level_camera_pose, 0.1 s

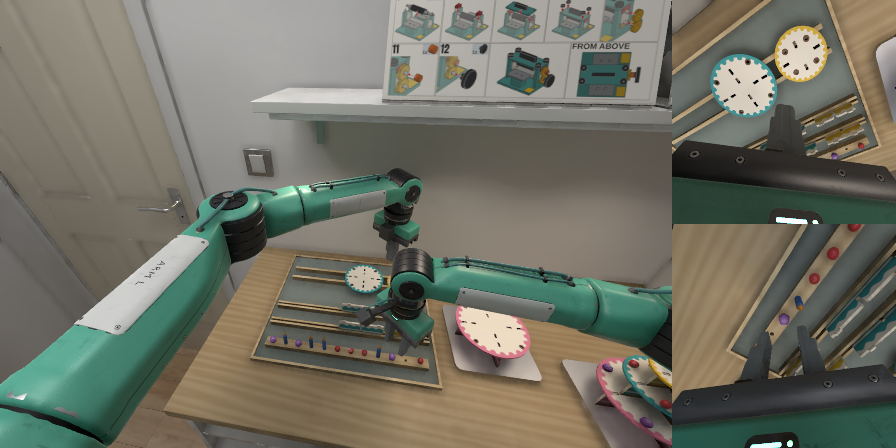R 132 531 326, -1 100 0, -59 0 81, 30. L 151 465 542, 0 100 0, 65 0 -76, 0. Base. Camera 613, 0 55 83, 100 0 0
R533633331499600500441500581030 L538616385500600500565500424000 B500500500

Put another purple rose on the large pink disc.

R533635331 L538616385500600500565500424001
